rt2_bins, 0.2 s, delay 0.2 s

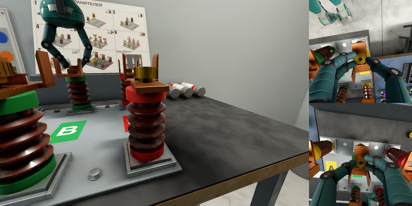R 597 -4 151, 1 0 -100, -1 -100 0, 17, tips 0 -18 145, 12 16 146, -12 17 147. L 375 181 151, 0 1 -100, 37 93 0, 20, tips 0 20 145, 12 -17 146, -12 -16 146. Base. Camera 179 -43 143, 85 -44 -29, -46 -89 0

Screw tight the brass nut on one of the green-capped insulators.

0 128 128 132 128 128 210 206 128 125 128 128 130 128 128 130 128 128 127 128 126 129 38 254 128 131 130 128 126 129 128 127 129 128 128 128
